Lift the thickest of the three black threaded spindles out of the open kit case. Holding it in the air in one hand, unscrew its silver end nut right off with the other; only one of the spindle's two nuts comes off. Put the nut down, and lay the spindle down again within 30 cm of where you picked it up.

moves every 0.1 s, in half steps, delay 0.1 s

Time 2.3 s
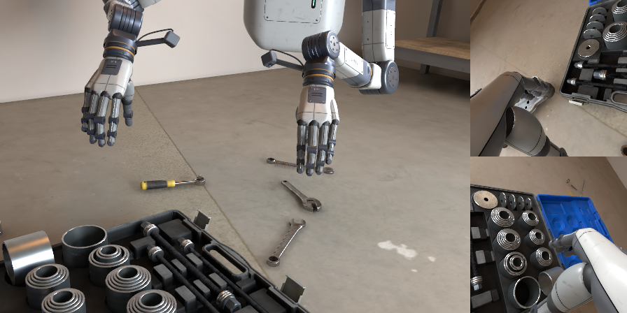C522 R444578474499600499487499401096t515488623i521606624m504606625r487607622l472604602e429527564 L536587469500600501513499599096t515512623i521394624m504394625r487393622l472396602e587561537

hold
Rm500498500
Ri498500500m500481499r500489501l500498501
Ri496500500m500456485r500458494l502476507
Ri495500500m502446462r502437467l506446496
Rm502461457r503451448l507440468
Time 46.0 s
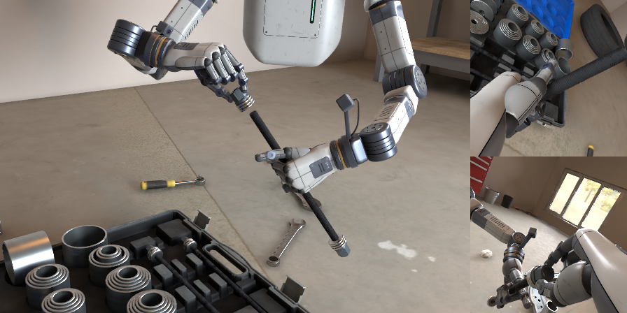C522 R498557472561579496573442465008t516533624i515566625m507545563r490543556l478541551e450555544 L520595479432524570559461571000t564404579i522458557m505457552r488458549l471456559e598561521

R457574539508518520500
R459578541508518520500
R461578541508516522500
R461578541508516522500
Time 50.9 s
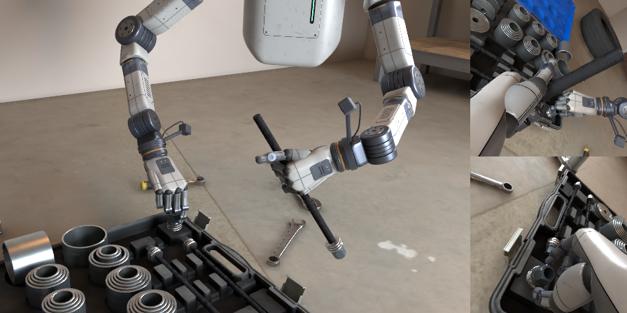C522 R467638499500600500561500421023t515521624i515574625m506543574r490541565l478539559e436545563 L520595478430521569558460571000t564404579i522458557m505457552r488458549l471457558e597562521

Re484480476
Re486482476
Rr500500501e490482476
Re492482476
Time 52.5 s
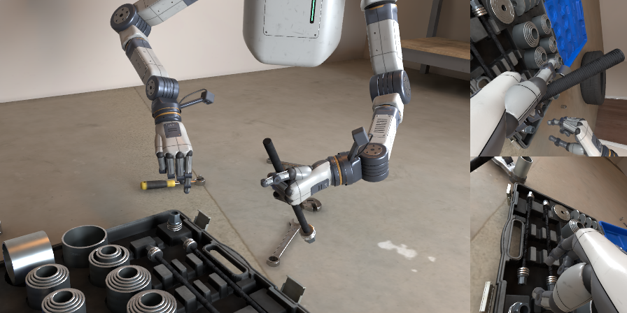C522 R475612490510599492521490403023t515521624i515574625m506543574r490540566l479539559e434542573 L515594467410484540541439568000t564404579i522458557m505457552r488458549l471457558e591565524

R520462476496534492500 L488500480526478506500
R520460478494534492500 L488498480526476506500
R522460478494534492500 L488498480526476506500
R522462478496534492500 L488498480528478507500
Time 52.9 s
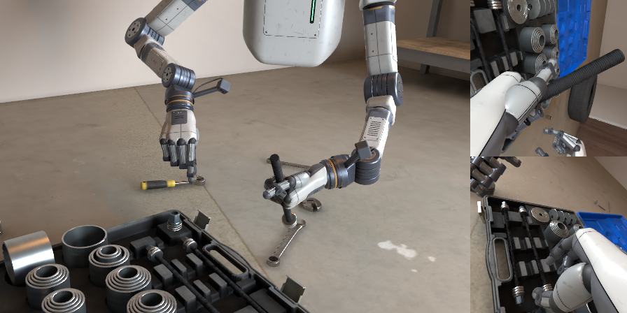C522 R480603485514598485494486401023t515521624i515574625m506543574r490540566l479539559e443551577 L512594462406471519534429561000t564404579i522458557m505457552r488458549l471457558e588567527

R520462478496534492500 L488498480528478507500
R520462478496536490500 L488498478528478507500
R522464478496536490500 L486498480528478507500l500499499
R524470484494534492500 L486498480528478507500
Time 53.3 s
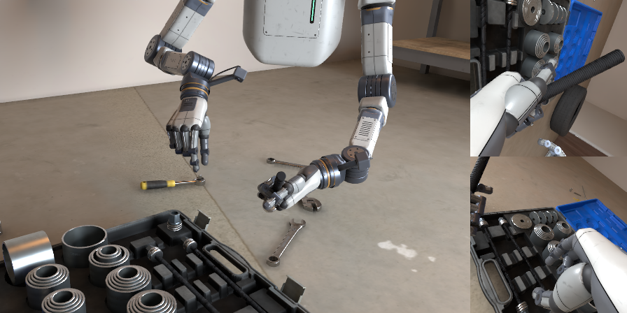C522 R485595480516596478466485407023t515521624i515574625m506543574r490540566l479539559e456561576 L510593456407463497530420552000t564404579i522458557m505457552r488458549l471457558e585568530

R526476490494534492500e562532491 L486498480528476509500
R526486498496534492500e564528495 L486498480528476509500
R526492502496534492500 L486498480528478509500
R526496506496534492500 L486496480530478509500
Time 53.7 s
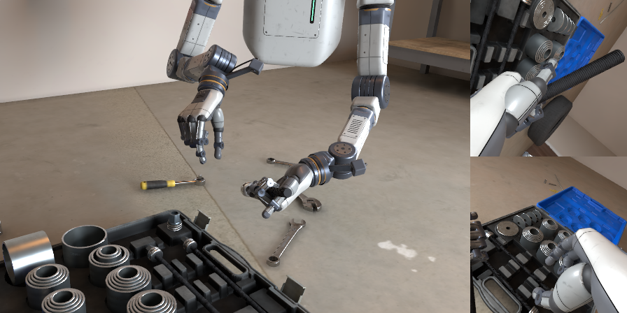C522 R491592479516594470442485420023t515521624i515574625m506543574r490540566l479539559e471568575 L507593451413459474529413541000t564404579i522458557m505457552r488458549l471457558e582569533

R526496506496534490500e556514499 L486496480530478509500e504498494
R526498506496534490500e540508491 L486498482528480507500
R526496506496534492500e534508485 L488498482524482506500
R526496506496534492500e532506483 L490498484522484506500
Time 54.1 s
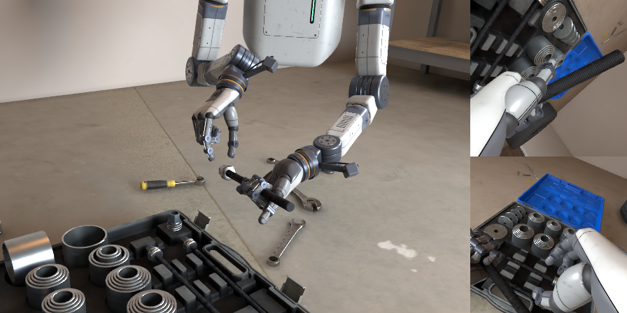C522 R496591481514592463422487438023t515521624i515574625m506543574r490540566l479539559e481570574 L505592446421460453529409529000t564404579i522458557m505457552r488458549l471457558e582569532

R526496504496532492500e528506479 L492500488520488504500
R522496504496526494500e518504478 L494500490514492504500
R518498504498522494500e510502478 L496500492510494504500
R512498502498516496500e504502480
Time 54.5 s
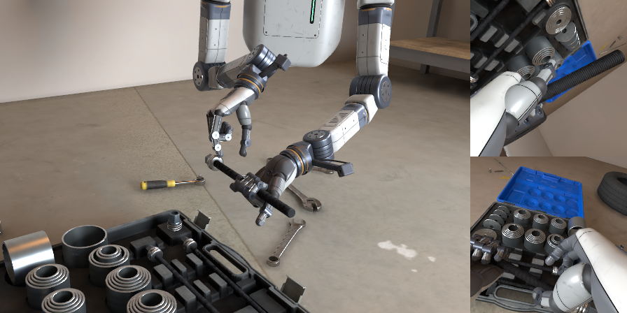C522 R501590482510590458410490457023t515521624i515574625m506543574r490540566l479539559e486571569 L504592444427462444530408524000t564404579i522458557m505457552r488458549l471457558e582568531

R508498500500510498500e500502486 L498504498506500500500
R504500502500504498500
R502500500
hold
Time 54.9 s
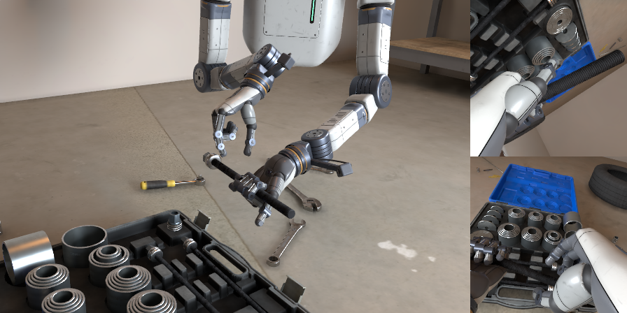C522 R502590482510590457408491461023t515521624i515574625m506543574r490540566l479539559e486571567 L504592444427462444530408523000t564404579i522458557m505457552r488458549l471457558e582568530

hold
L500502498
hold
R496506498
R492518494496498498500e480500504
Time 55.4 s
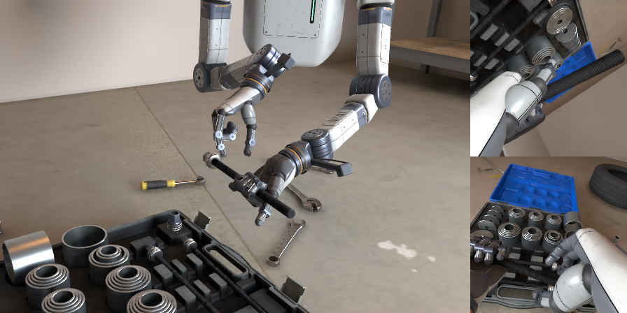C522 R502590481510590457408491461023t515521624i515574625m506543574r490540566l479539559e486571567 L504592444427462444530408523000t564404579i522458557m505457552r488458549l471457558e582568530

R490534490494496498500e460496499
R490546488494498498500e460496497
R490546488494498498500
R496534490
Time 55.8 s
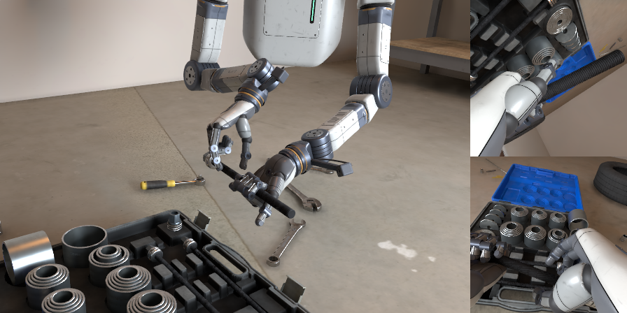C522 R500599479512588453409491460023t515521624i515574625m506543574r490540566l479539559e478571567 L504592444427462444530407523000t564404579i522458557m505457552r488458549l471457558e583568530

R500520494
hold
hold
hold
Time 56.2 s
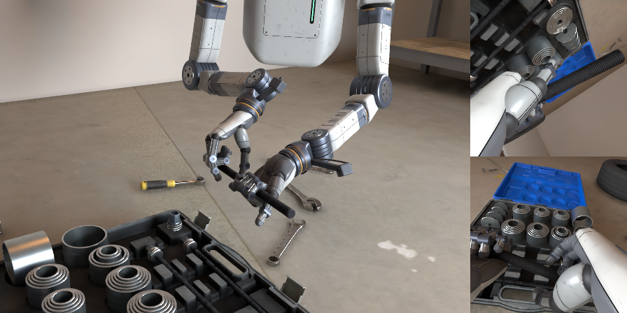C522 R500602478512587453409491459023t515521624i515574625m506543574r490540566l479539559e478571567 L504592444427462444530408523000t564404579i522458557m505457552r488458549l471457558e583568530

Rt500504500i500495500
hold
Ri500495500
Rt500503500i500495500
Ri500495500
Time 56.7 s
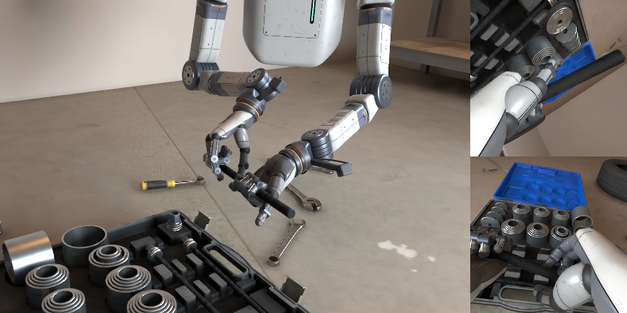C522 R500602478512587453409491459016t516525624i515568626m506543574r490540566l479539559e479571567 L504592444427462444530408523000t564404579i522458557m505457552r488458549l471457558e583568530

Rt499503500i500495500
Rt499503500i500494500
Rt499503500i500494500
Rt500504500i500494500
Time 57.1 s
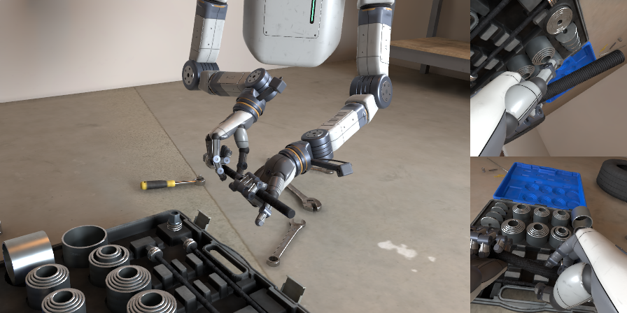C522 R500602478512587453409491459009t515528624i516561626m506543574r490540566l479539559e479571567 L504592444427462444530408523000t564404579i522458557m505457552r488458549l471457558e583568530

Rt500504500i500494500
Rt500504500i500498499 Ll500499499
Rt500504500i500499499
Rt500504500
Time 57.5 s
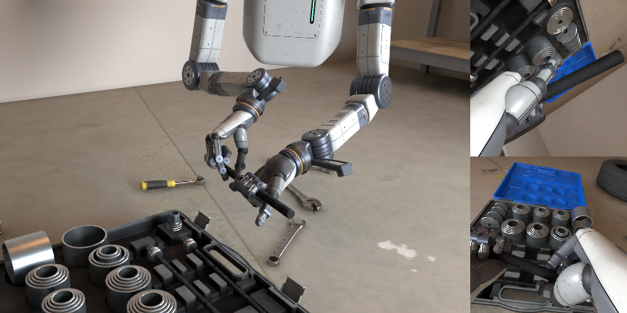C522 R500602478512587453409491459003t515533624i516558625m506544574r490540566l479539559e478571567 L504592444426462444530407523000t564404579i522458557m505457552r488458549l471457558e583568530

Rt500504500
Rt500504500
Rt500504500
Rt501503499i501495499
